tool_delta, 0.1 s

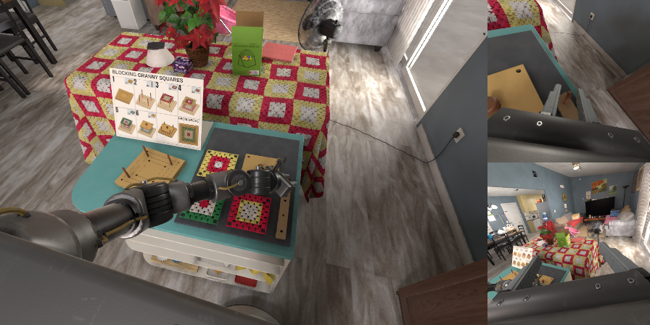R 520 182 210, -25 7 97, 96 -6 26, 110. L 172 716 477, 61 64 45, 59 0 -81, 30. Base. Camera 1584, 0 79 62, 100 0 0

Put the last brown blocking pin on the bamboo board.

R500500500 L498500510500500500500 B500500500
